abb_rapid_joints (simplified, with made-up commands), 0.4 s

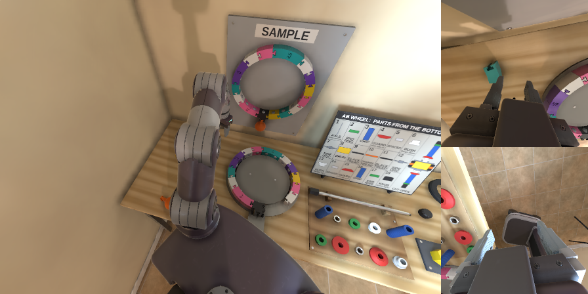R joints 55 12 22 135 2 11 8, 198 -382 836, 0 0 -100, -90 -43 0, 94. L joints 31 40 26 72 1 42 -27, 463 428 805, 0 -1 -100, 7 -100 1, 47. Torso joints 629. Base. Head 40 54. Camera -2 47 1495, 45 38 -81, 64 -77 0
T_ROB_R: MoveAbsJ [55.0,12.5,22.0,134.9,1.5,10.6,8.2], v10, fine, tool0;
T_ROB_R: g_MoveTo 94.0;
T_ROB_L: MoveAbsJ [30.9,40.2,25.6,72.3,0.7,42.0,-27.3], v10, fine, tool0;
T_ROB_L: g_MoveTo 46.5;
Set_torso [629.2];
Set_base [0.0,0.0,0.0];
Set_head [40.0,54.0];

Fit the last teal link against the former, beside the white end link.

T_ROB_R: MoveAbsJ [55.1,12.5,22.0,134.9,1.4,10.5,8.3], v10, fine, tool0;
T_ROB_L: MoveAbsJ [36.1,49.1,21.0,62.5,0.2,46.9,-6.9], v150, fine, tool0;
Set_head [39.8,54.0];
